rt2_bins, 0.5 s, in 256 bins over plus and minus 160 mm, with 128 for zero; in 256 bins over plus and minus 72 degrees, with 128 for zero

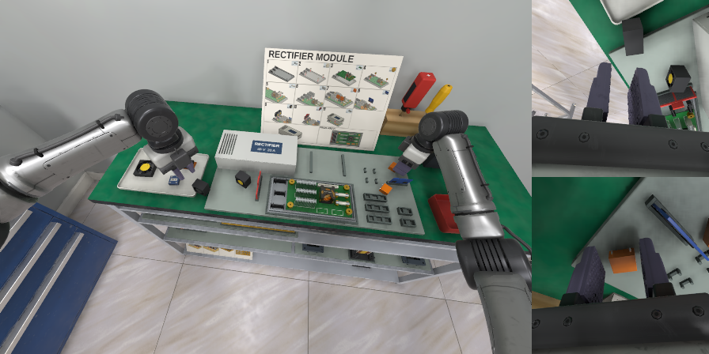R 587 -487 45, 0 0 -100, -63 78 0, 39. L 555 179 151, 0 0 -100, 64 -76 0, 21. Camera 230 -6 584, 55 -5 -84, -9 -100 0

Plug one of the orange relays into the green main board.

0 148 144 140 128 128 128 138 128 128 128 128 128 128 197
